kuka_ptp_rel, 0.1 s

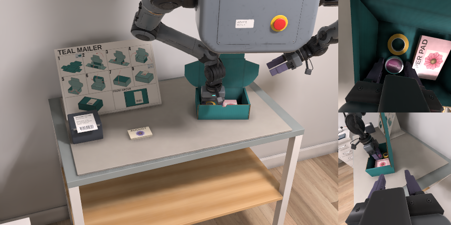R joints 66 56 -116 83 -10 43 40, 442 -222 171, 3 86 -51, 100 -4 -1, 55. L joints 51 17 -106 86 -54 -42 149, 335 47 26, 14 -1 -99, -4 -100 0, 59. Torso joints 686. Base. Camera -1185 290 1016, 84 -3 -55, -4 -100 0

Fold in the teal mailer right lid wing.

R: PTP_REL {A1 -0.15, A2 -1.84, A3 0.78, A4 -1.54, A5 -0.24, A6 -0.09, A7 0.77}
L: GRIP(59.1)
